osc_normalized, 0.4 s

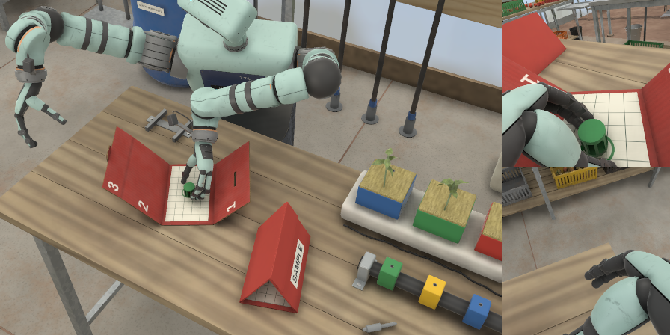R 608 -340 187, 30 64 -71, 36 -76 -54, 80, tips 12 -6 104, 18 86 105, 3 86 105. L 572 -32 22, 36 -41 -84, -76 -65 -1, 46, tips 13 -10 105, 18 -68 105, 3 -69 106. Base. Camera 1457 278 1027, -69 -12 -71, -17 98 0

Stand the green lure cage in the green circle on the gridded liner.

[0.003, -0.001, -0.002, 0.000, 0.000, 0.000, -0.98, 0.000, 0.000, 0.000, 0.000, 0.000, 0.000, 0.000, 0.000, 0.000, 0.022, 0.002, 0.040, 0.000, 0.000, 0.000, -0.18, 0.000, 0.000, 0.000, 0.000, 0.000, 0.000, 0.006, -0.003, -0.004, 0.000, 0.000, 0.000]
